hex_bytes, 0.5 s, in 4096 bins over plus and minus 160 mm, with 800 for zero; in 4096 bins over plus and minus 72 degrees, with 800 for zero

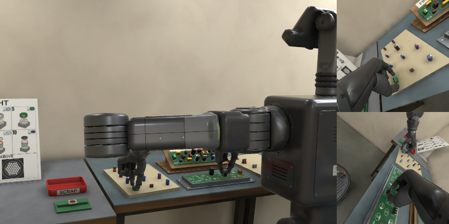R 232 449 1272, -1 100 -1, -92 -1 -40, 5, tips 15 31 124, 16 59 125, 7 45 63, -10 43 56, -22 42 51. L -84 468 1137, 0 100 0, 48 0 -88, 14, tips 15 -26 124, 16 -68 125, 6 -43 74, -10 -40 66, -21 -39 60. Camera 1301, 1 19 98, 100 -6 0

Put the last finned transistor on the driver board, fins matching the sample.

7FC800831800800800FFF800800800800800800800800800800800800800800800800800824800800800D96800800800800800800800800800800800800800800800
